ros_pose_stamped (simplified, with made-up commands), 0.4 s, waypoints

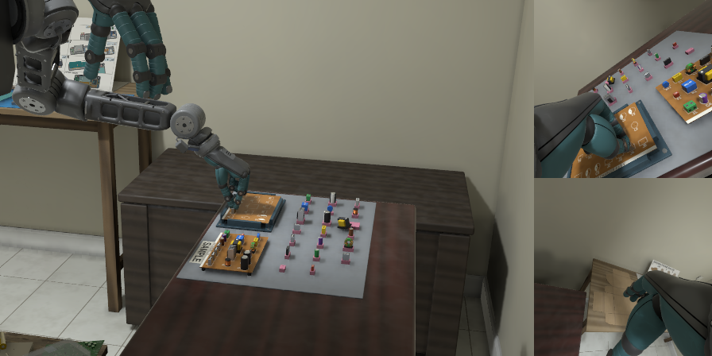R 633 -69 506, 0 0 -100, 100 0 0, 96, tips 15 -12 123, 21 106 124, 4 106 125, -13 107 122. L 214 607 37, 2 1 -100, -86 -52 -3, 0, tips 13 -45 124, 16 -54 126, 6 -45 63, -10 -43 56. Base. Camera 1262 -611 682, -58 74 -34, 78 62 2
right_pose: {position: {x: 0.6332, y: -0.0690, z: 0.5062}, orientation: {x: -0.707, y: -0.707, z: -0.001, w: 0.001}}
right_gripper: {position: 0.0960}
right_thumb: {thumb_x: 0.0150, thumb_y: -0.0120, thumb_z: 0.1231}
right_index: {index_x: 0.0211, index_y: 0.1056, index_z: 0.1242}
right_middle: {middle_x: 0.0040, middle_y: 0.1063, middle_z: 0.1253}
right_ring: {ring_x: -0.0125, ring_y: 0.1067, ring_z: 0.1216}
left_pose: {position: {x: 0.2145, y: 0.6073, z: 0.0370}, orientation: {x: -0.871, y: 0.492, z: -0.007, w: 0.011}}
left_gripper: {position: 0.0000}
left_thumb: {thumb_x: 0.0131, thumb_y: -0.0452, thumb_z: 0.1236}
left_index: {index_x: 0.0162, index_y: -0.0536, index_z: 0.1260}
left_middle: {middle_x: 0.0062, middle_y: -0.0450, middle_z: 0.0629}
left_ring: {ring_x: -0.0101, ring_y: -0.0435, ring_z: 0.0561}
base: {forward: 0.0000, left: 0.0000, turn_left: 0.000}

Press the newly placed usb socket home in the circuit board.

right_pose: {position: {x: 0.6324, y: -0.0711, z: 0.5063}, orientation: {x: -0.707, y: -0.707, z: 0.000, w: 0.000}}
right_thumb: {thumb_x: 0.0149, thumb_y: -0.0120, thumb_z: 0.1231}
left_pose: {position: {x: 0.2098, y: 0.6046, z: 0.0308}, orientation: {x: -0.872, y: 0.490, z: -0.002, w: 0.002}}
left_thumb: {thumb_x: 0.0161, thumb_y: -0.0512, thumb_z: 0.1216}
left_index: {index_x: 0.0182, index_y: -0.0446, index_z: 0.1230}
left_middle: {middle_x: 0.0062, middle_y: -0.0438, middle_z: 0.0673}
left_ring: {ring_x: -0.0101, ring_y: -0.0413, ring_z: 0.0603}
base: {forward: -0.0004, left: 0.0006, turn_left: 0.001}
